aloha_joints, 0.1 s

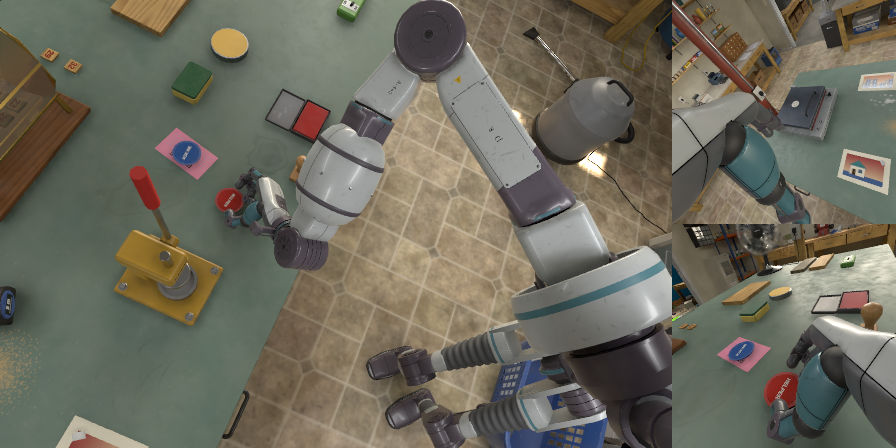R joints -12 104 1 123 -146 92 20, 519 -661 25, 58 -41 -70, -58 -82 0, 33, tips 24 21 138, 23 95 140, 8 54 93. L joints 129 1 -44 61 43 -110 40, 847 -76 587, 0 0 -100, -100 0 0, 119, tips 22 14 152, 30 -130 154, 6 -130 154. Torso joints 438. Camera 648 -289 984, -32 -23 -92, -90 37 23
[2.247, 0.020, -0.771, 1.056, 0.747, -1.928, 0.691, 1.00, 0.022, 0.014, 0.152, 0.030, -0.130, 0.154, 0.006, -0.130, 0.154, -0.213, 1.815, 0.017, 2.155, -2.557, 1.598, 0.342, 0.28, 0.024, 0.021, 0.138, 0.023, 0.095, 0.140, 0.008, 0.054, 0.093, 0.438]

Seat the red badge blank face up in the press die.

[2.247, 0.020, -0.771, 1.056, 0.747, -1.928, 0.690, 1.00, 0.022, 0.014, 0.152, 0.030, -0.130, 0.154, 0.006, -0.130, 0.154, -0.217, 1.815, 0.020, 2.152, -2.556, 1.595, 0.341, 0.28, 0.024, 0.021, 0.138, 0.023, 0.095, 0.140, 0.008, 0.054, 0.092, 0.438]
